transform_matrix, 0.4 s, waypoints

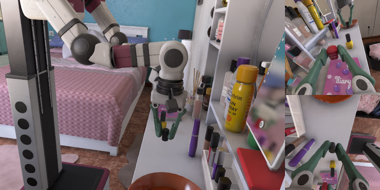R 512 -347 79, 1 1 -100, -98 18 -1, 16. L 527 -86 81, 37 -92 -14, -93 -36 -11, 28. Camera 503 -869 375, -11 93 -35, 99 14 6
right matrix: -0.179 -0.984 0.010 0.512 -0.984 0.179 0.015 -0.347 -0.016 -0.007 -1.000 0.079; gripper: 0.016
left matrix: -0.049 -0.928 0.369 0.527 -0.168 -0.356 -0.919 -0.086 0.985 -0.106 -0.138 0.081; gripper: 0.028

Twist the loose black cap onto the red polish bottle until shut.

right matrix: 0.435 -0.900 0.020 0.527 -0.900 -0.434 0.044 -0.261 -0.031 -0.037 -0.999 0.103; gripper: 0.012
left matrix: -0.049 -0.928 0.369 0.528 -0.168 -0.357 -0.919 -0.085 0.985 -0.107 -0.138 0.081; gripper: 0.000
